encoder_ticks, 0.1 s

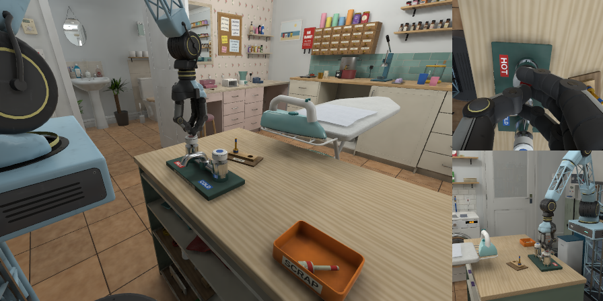R joints -39 23 -18 128 13 31 13, 513 199 149, 0 0 -100, 100 -3 0, 0, tips 0 -6 173, 30 -7 172, 0 11 178, -30 -7 172. Torso joints 477. Camera 129 -455 386, 59 70 -40, 76 -65 -1
1601,2309,1845,3506,2201,2396,2198,0,0,-6,173,30,-7,172,0,11,178,-30,-7,172,477

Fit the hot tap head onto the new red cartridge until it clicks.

1601,2310,1846,3506,2201,2395,2198,0,0,5,166,30,0,174,0,0,174,-30,-1,174,477
